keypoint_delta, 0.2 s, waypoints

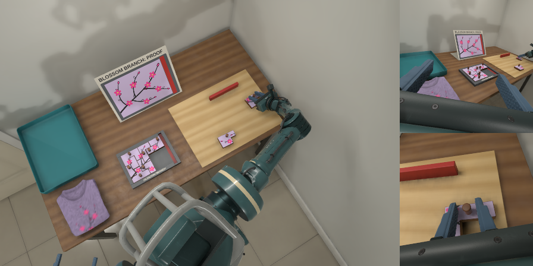R 277 1309 672, -50 62 61, 77 0 63, 31. L -423 1063 -82, 9 8 99, 99 11 -10, 110. Base. Camera 1349, 0 94 34, 100 0 0

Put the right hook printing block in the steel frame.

R500500500524500520476500480 L500500500 B500500500
